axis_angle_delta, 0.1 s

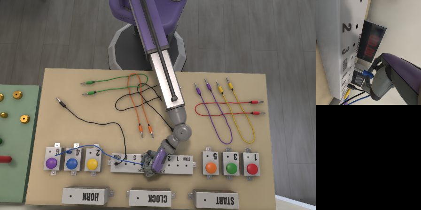R 762 326 97, 42 -83 -37, 90 44 3, 0, tips 19 36 104, 19 58 103, 7 32 69, -8 29 64, -18 31 56. Base. Camera 718 388 1120, -21 -9 -97, -38 92 0

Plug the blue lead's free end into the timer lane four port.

position: 0.0 -0.1 -0.2; rotation: -0.98 0.21 0.00 1.9; gripper: 0.0; thumb: 0.0 1.2 -0.8; index: 0.3 -1.4 -0.9; middle: 0.0 0.0 0.0; ring: 0.0 0.0 -0.1; little: 0.1 0.0 0.1
